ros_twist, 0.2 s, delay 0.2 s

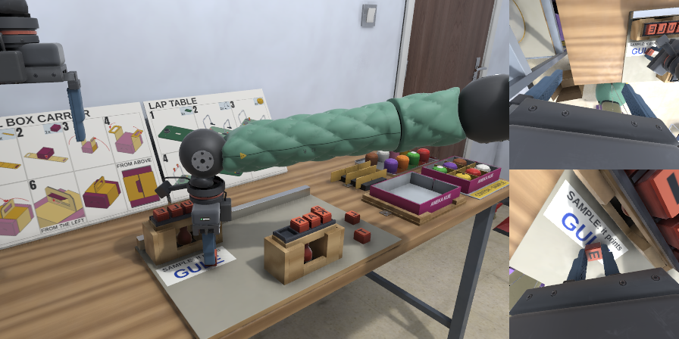R 739 209 818, 0 0 -100, 97 -25 0, 27. L 682 456 1096, 0 0 -100, 0 -100 0, 110. Camera 122 310 1227, 89 -28 -35, -30 -95 -1

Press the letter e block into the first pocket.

right_twist: {linear: {x: -0.037, y: -0.072, z: 0.091}, angular: {x: 0.01, y: 0.02, z: -1.36}}
right_gripper: {position: 0.000}
left_twist: {linear: {x: 0.000, y: 0.000, z: 0.000}, angular: {x: 0.00, y: 0.00, z: 0.00}}
left_gripper: {position: 0.110}
